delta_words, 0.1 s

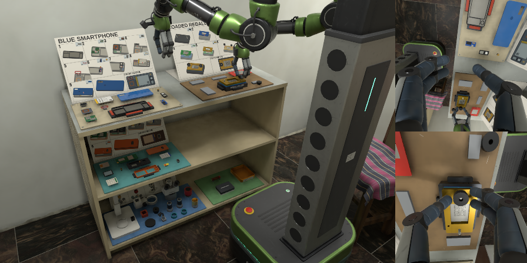R 214 542 1456, 4 100 -4, 58 -6 -81, 29, tips 0 -24 145, 12 22 147, -12 22 146. L -138 351 1195, 0 100 0, -52 1 85, 39, tips 0 28 145, 12 -28 147, -12 -28 146. Base. Camera 1365, 0 52 86, 100 0 0

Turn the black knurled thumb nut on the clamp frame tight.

R left 1 away 2 tipaway 1 ccw 5 tipleft 1 close 1t500500500i500500500m500500500 L right 0t500500500i500500500m500500500 B500500500
